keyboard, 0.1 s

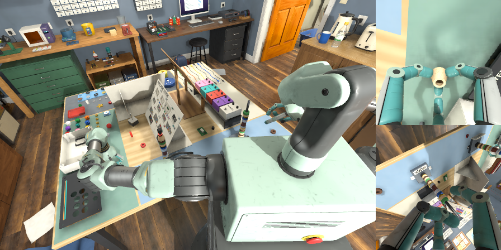R 363 588 612, -60 76 27, -69 -65 31, 50, tips 0 28 103, 31 18 147, -31 18 147. L -467 837 556, 0 100 0, -33 0 -94, 26, tips 0 23 132, 18 -10 132, -17 -10 131. Base. Camera 857, -4 70 71, 100 5 0

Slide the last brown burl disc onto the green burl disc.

L> r12 x15
